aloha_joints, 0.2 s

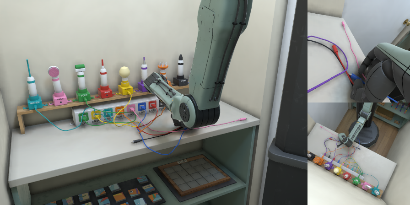R joints 34 9 86 -38 -108 127, 347 -355 8, 6 -23 -97, -96 -26 1, 7, tips 22 38 128, 24 76 130, 8 52 90, -14 48 80. Torso joints 794. Base. Camera -127 633 533, 51 -79 -35, -84 -54 -2
[0.601, 0.160, 1.499, -0.664, -1.890, 2.213, 0.06, 0.022, 0.038, 0.128, 0.024, 0.076, 0.130, 0.008, 0.052, 0.090, -0.014, 0.048, 0.080, 0.794, 0.000, 0.000, 0.000]

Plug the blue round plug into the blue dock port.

[0.601, 0.157, 1.497, -0.663, -1.884, 2.216, 0.06, 0.022, 0.038, 0.128, 0.024, 0.075, 0.130, 0.008, 0.053, 0.090, -0.014, 0.049, 0.079, 0.794, 0.000, 0.000, 0.000]
